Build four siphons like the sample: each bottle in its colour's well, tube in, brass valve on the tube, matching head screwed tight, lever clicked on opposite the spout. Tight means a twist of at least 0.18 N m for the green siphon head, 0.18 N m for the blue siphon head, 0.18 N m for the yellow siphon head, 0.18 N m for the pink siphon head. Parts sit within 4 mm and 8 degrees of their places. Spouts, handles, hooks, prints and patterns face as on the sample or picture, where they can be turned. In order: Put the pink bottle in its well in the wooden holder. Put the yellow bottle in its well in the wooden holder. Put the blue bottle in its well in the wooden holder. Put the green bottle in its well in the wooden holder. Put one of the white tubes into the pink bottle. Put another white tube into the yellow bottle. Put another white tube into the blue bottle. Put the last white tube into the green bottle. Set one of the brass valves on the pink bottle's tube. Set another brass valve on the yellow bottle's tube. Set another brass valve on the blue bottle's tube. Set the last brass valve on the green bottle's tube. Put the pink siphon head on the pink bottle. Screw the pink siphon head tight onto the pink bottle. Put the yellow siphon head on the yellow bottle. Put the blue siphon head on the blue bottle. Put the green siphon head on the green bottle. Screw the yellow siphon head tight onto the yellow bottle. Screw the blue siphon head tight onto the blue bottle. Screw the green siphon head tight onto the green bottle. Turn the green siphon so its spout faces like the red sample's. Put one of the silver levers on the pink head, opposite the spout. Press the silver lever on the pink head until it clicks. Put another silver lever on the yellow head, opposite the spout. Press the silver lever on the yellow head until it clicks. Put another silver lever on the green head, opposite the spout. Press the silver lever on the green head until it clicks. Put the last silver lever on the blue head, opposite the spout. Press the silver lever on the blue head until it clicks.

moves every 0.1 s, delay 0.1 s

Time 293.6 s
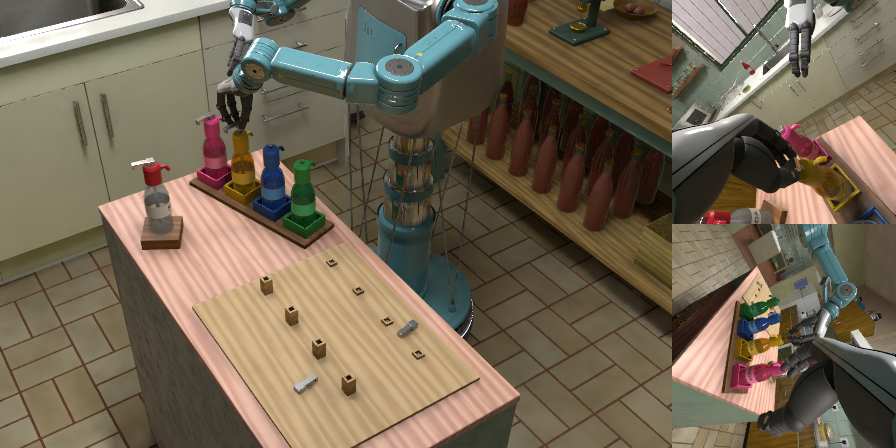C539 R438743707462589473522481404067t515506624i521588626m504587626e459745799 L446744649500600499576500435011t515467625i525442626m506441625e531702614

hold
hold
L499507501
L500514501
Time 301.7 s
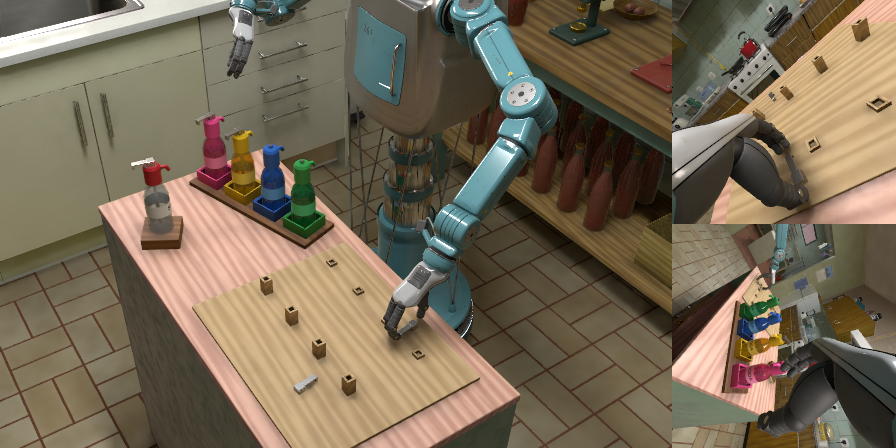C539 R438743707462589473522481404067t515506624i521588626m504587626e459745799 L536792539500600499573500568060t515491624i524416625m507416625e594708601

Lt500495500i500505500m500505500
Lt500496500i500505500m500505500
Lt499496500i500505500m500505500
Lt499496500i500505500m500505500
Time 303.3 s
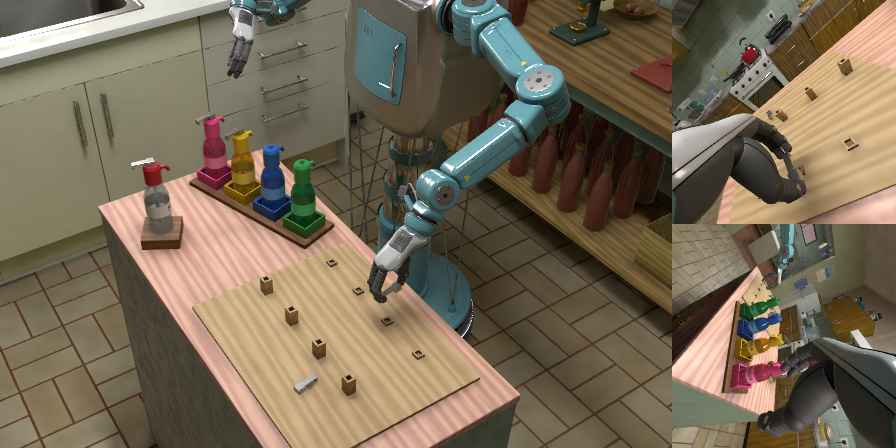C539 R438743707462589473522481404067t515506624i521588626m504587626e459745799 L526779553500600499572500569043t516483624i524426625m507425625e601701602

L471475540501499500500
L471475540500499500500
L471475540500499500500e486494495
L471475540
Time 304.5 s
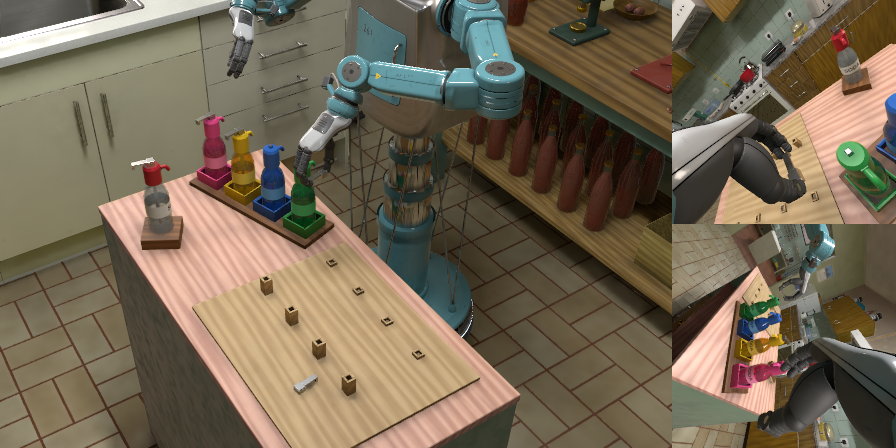C539 R438743707462589473522481404067t515506624i521588626m504587626e459745799 L489746605500600499569500572043t516483624i524426625m507425625e576694598

L479492528
L487503518
L494505508501500500500
L498502502
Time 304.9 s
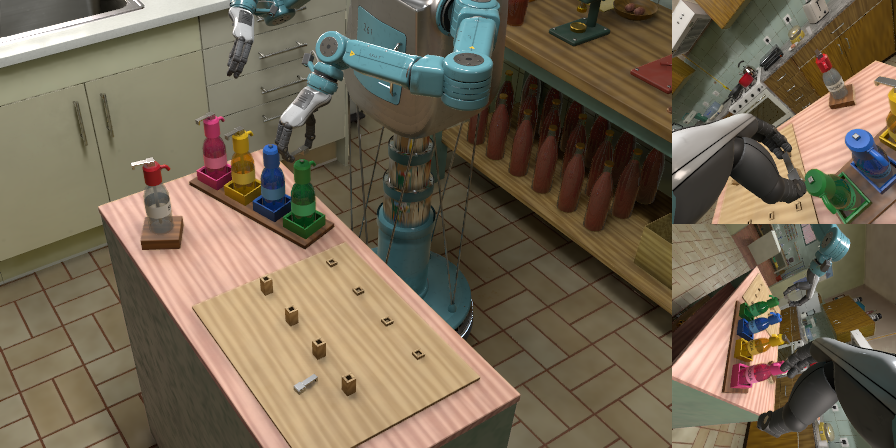C539 R438743707462589473522481404067t515506624i521588626m504587626e459745799 L480742617500600499568500573043t516483624i524426625m507425625e562692600

hold
hold
L500508500500502500500
L500516500500504500500
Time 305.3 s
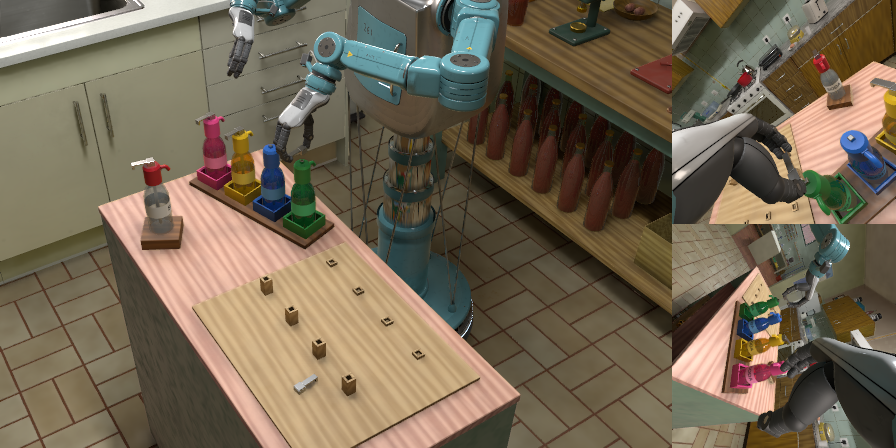C539 R438743707462589473522481404067t515506624i521588626m504587626e459745799 L480743618500600500568500573043t516483624i524426625m507425625e561692600

L500516500
L500511500500501500500
L500506500
hold
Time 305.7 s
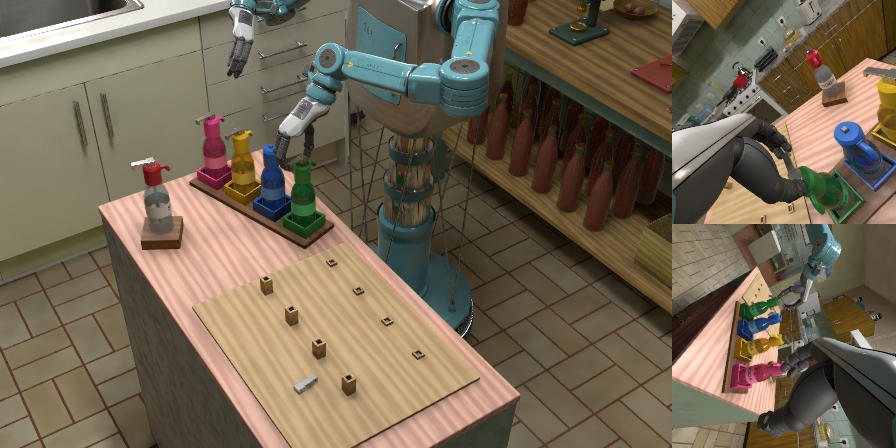C539 R438743707462589473522481404067t515506624i521588626m504587626e459745799 L480749618500600500571500571043t516483624i524426625m507425625e562695600

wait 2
L500500500500501500500t500496500i500502500m500502500
L500500500500502500500t499500500i500501500m500501500
L500500500500501500500t500501500i500499500m500499500
L500500500500499500500t500501500i500498500m500498500
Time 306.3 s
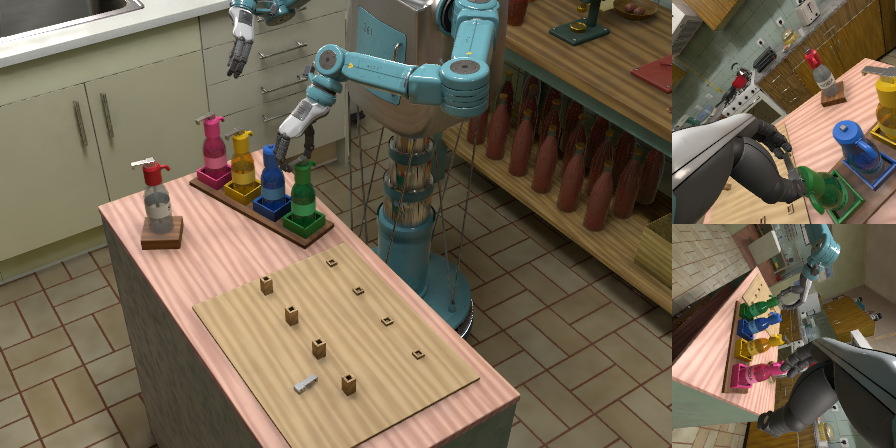C539 R438743707462589473522481404067t515506624i521588626m504587626e459745799 L480749618500600500572500570044t515484625i524425626m507425626e562695600

Lt500502500i500497500m500497500
L500498500t500503500i500497500m500497500
L500491500t500506500i500492500m500492500
L498484498
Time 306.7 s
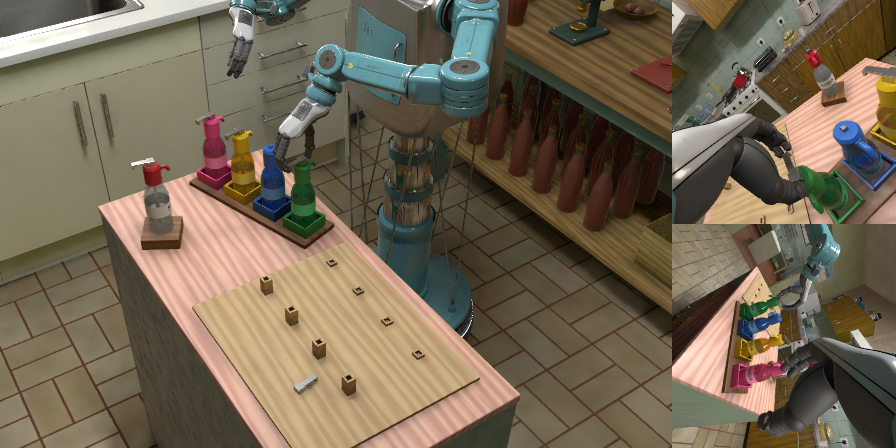C539 R438743707462589473522481404067t515506624i521588626m504587626e459745799 L480749618500600500571500570049t515486625i524422626m507422626e562695600

L494487493t500503500
L489495488
L490505489
L493511493e496501501
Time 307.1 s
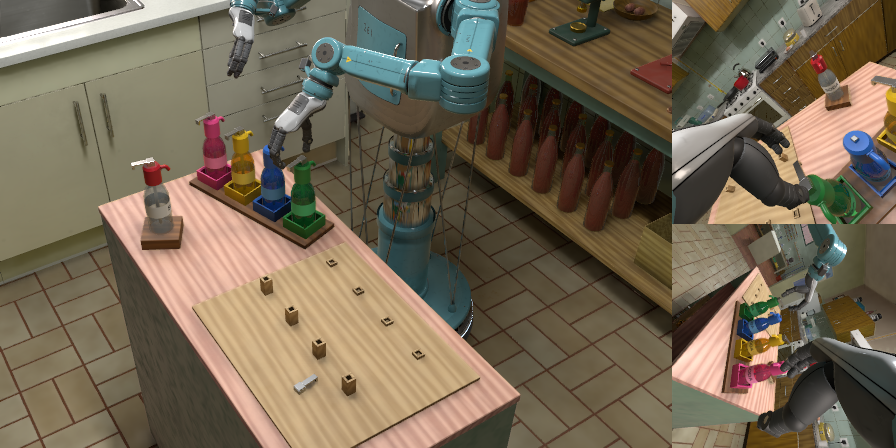C539 R438743707462589473522481404067t515506624i521588626m504587626e459745799 L477744615500600500571500570060t515491625i524416626m507415626e561693600

Re501502497 L497513497
L500513499
L501518499t500498500
L501522499t501497500
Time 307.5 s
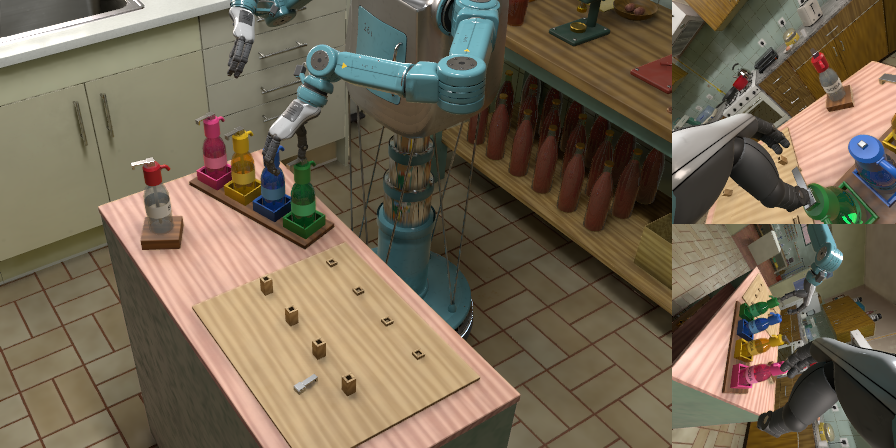C539 R439743707462589473522480404067t515506624i521588626m504587626e460746799 L475747613500600500571500570063t514493624i524416626m507415626e560694600

L502523500t501495501
Lt502493501
hold
Lt503492501
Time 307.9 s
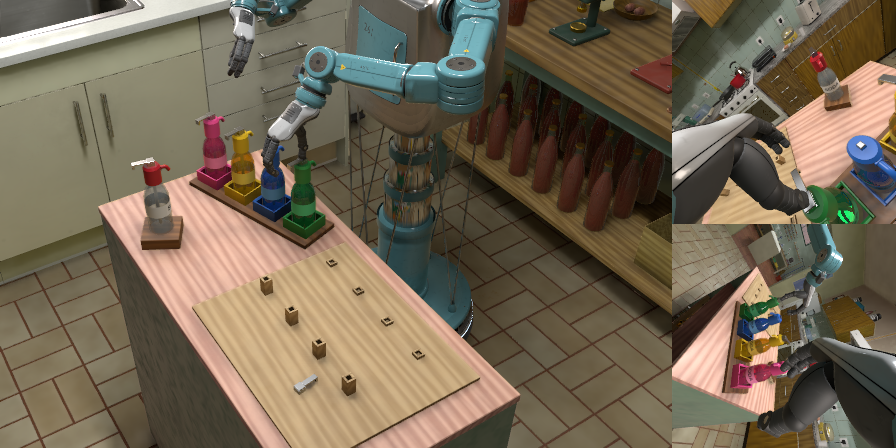C539 R439743707462588473522480404067t515506624i521588626m504587626e460746799 L475748613501600502571498570065t513495624i524416626m507415626e559694600

L504519499t504492501
L504508499496499501500t504491501
L503495499t504491501
L501480499t503493501
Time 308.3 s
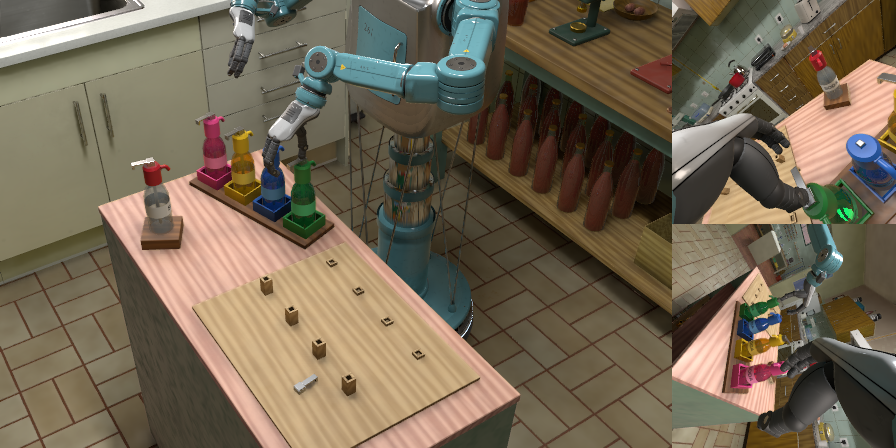C539 R439743707462589473522480404067t515506624i521588626m504587626e460746799 L475748614502600503571497570061t515491624i524416626m507415626e559694600

L500468499t501498501
L500477501t499504500
L500492500
Lt498504499
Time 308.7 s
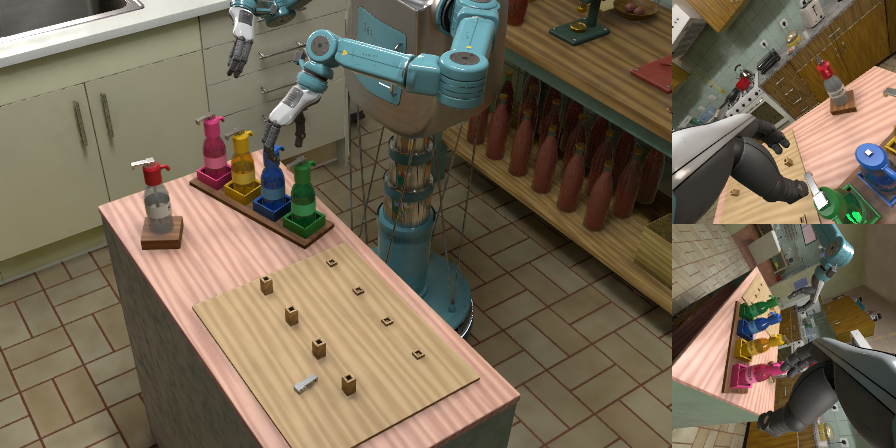C539 R438743707462588473522480404067t515506624i521588626m504587626e460746799 L475738613500600500571500571056t517486625i524416626m507415626e560691600

hold
B500501500
B502507496
L500500500 B505517489
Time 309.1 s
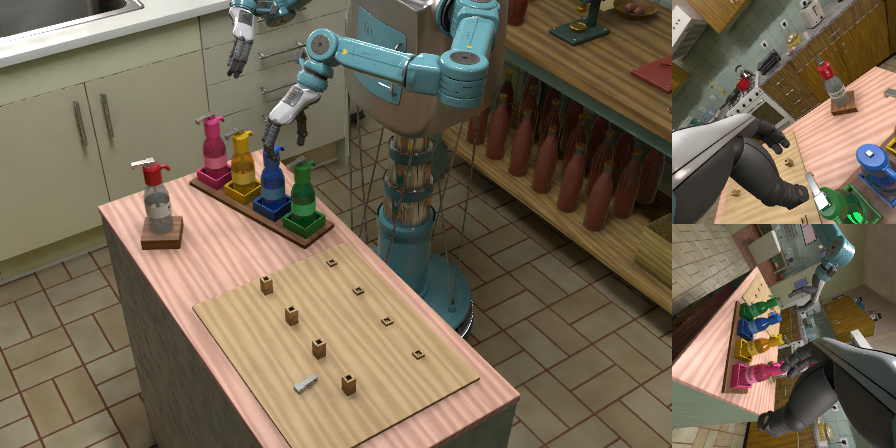C539 R438743707462589473522481404067t515506624i521588626m504587626e460746799 L475738613500600499571500570060t515490624i524416626m507415626e560691600

Le500497500 B508529481
B511540474
B514549468
B516555464
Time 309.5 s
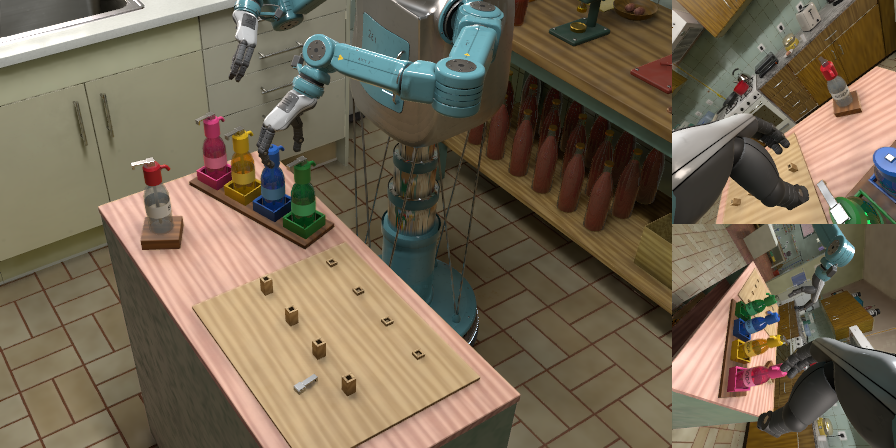C539 R441743702461589475517480403067t515506624i521588626m504587626e467746792 L473738606500600499575500567060t515490624i524416626m507415626e557690588

B517558463
B517559462
B517556463
B515551466
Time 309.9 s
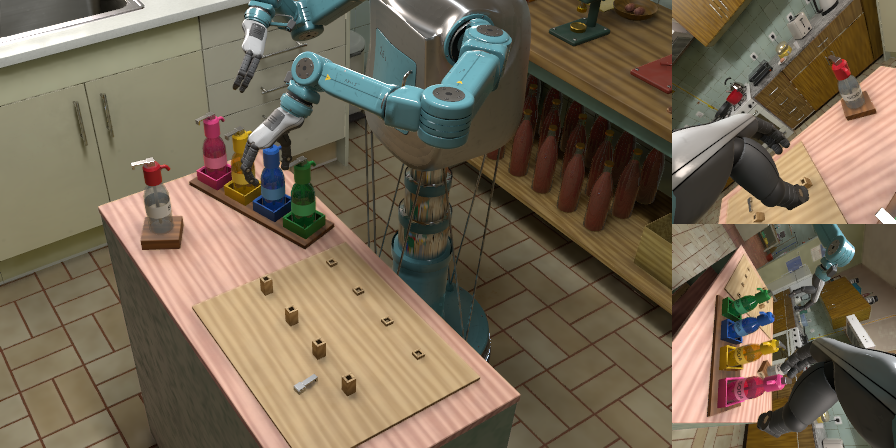C539 R445743689458589480506480402067t515506624i521588626m504587626e482746775 L466738590500600499582500557060t515490624i524416626m507415626e547690563

B513545471
B510536477
B507525484
B504512491
